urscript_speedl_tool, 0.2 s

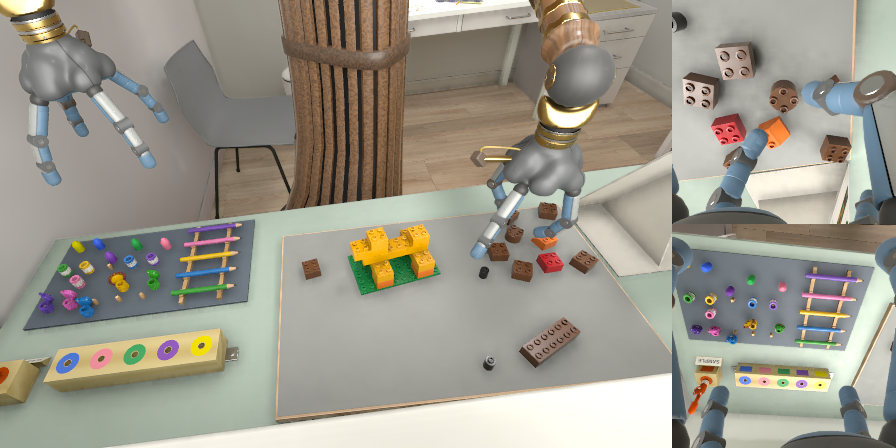R -438 326 566, 0 100 0, 83 0 -56, 195, tips 0 -110 179, 109 0 179, 0 109 179, -109 0 179. L 320 524 504, 0 100 0, -62 0 78, 54, tips 0 36 179, 146 0 158, 0 -37 179, -146 0 158. Base. Camera 595, -6 71 70, 100 9 0

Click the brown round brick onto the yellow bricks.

speedl(in_tool([0.000, 0.000, 0.000, 0.00, 0.00, 0.00]), a=5) # right
rq_move(0) # right
set_thumb([0.000, 0.000, 0.000]) # right
set_index([0.000, 0.000, 0.000]) # right
set_middle([0.000, 0.000, 0.000]) # right
set_ring([0.000, 0.000, 0.000]) # right
speedl(in_tool([0.011, 0.015, 0.079, 0.02, 0.03, -0.09]), a=5) # left
rq_move(195) # left
set_thumb([0.000, -0.024, 0.000]) # left
set_index([0.000, 0.000, 0.000]) # left
set_middle([0.000, 0.027, -0.001]) # left
set_ring([0.000, 0.000, 0.000]) # left
set_base([0.000, 0.000, 0.00])
